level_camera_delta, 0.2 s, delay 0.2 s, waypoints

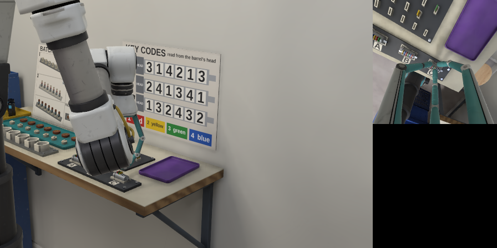R -166 473 1186, 0 100 0, 77 0 -64, 15, tips 0 -14 199, 11 7 199, -12 8 199. Camera 524, 1 28 96, 100 -3 0

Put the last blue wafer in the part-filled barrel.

R516499626500499500501t500500500i501500500m500500500
